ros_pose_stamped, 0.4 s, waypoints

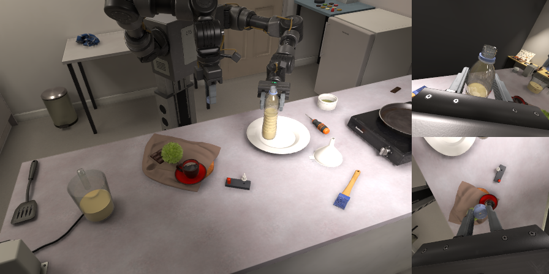R 519 -330 317, 0 0 -100, 88 -47 0, 29. L 664 -188 271, 50 -86 -9, -87 -50 1, 52. Base. Camera 1098 -904 796, -57 53 -62, 71 70 -6
right_pose: {position: {x: 0.5188, y: -0.3298, z: 0.3174}, orientation: {x: -0.857, y: -0.515, z: 0.001, w: 0.001}}
right_gripper: {position: 0.0287}
left_pose: {position: {x: 0.6639, y: -0.1880, z: 0.2714}, orientation: {x: 0.640, y: -0.368, z: 0.583, w: 0.340}}
left_gripper: {position: 0.0519}
base: {forward: 0.0000, left: 0.0000, turn_left: 0.000}

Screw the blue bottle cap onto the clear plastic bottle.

right_pose: {position: {x: 0.5190, y: -0.3297, z: 0.3178}, orientation: {x: -0.701, y: -0.713, z: 0.002, w: 0.001}}
right_gripper: {position: 0.0258}
left_pose: {position: {x: 0.6483, y: -0.1967, z: 0.2518}, orientation: {x: 0.639, y: -0.368, z: 0.583, w: 0.340}}
left_gripper: {position: 0.0503}
base: {forward: 0.0000, left: 0.0000, turn_left: 0.001}
